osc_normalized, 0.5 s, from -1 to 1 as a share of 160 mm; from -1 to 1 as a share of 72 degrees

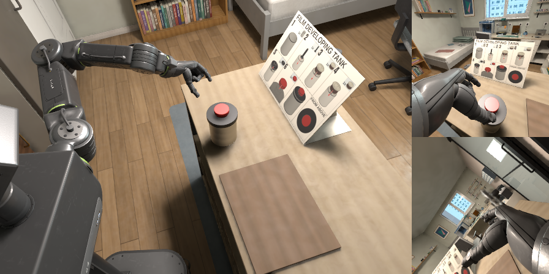R 549 -130 287, 27 95 14, 96 -27 -1, 81, tips 13 -10 103, 18 89 104, 3 90 105, -11 90 102, -24 88 86. L 389 453 269, 51 -31 -80, -51 -86 1, 44, tips 13 0 105, 13 -77 106, 5 -37 62, -8 -34 55, -18 -33 49. Base. Camera 447 -227 887, -7 61 -79, 100 -2 -10

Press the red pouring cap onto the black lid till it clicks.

[0.002, 0.000, -0.001, 0.000, 0.000, 0.000, -1.00, 0.000, 0.000, 0.000, 0.000, 0.000, 0.000, 0.000, 0.000, 0.000, 0.000, 0.000, 0.000, 0.000, 0.000, 0.000, -0.016, -0.002, 0.023, 0.002, -0.001, 0.002, -0.09, 0.000, 0.000, 0.000, 0.000, 0.000, 0.000, 0.000, 0.000, 0.000, 0.000, 0.000, 0.000, 0.000, 0.000, 0.000, 0.000, 0.000, 0.000]
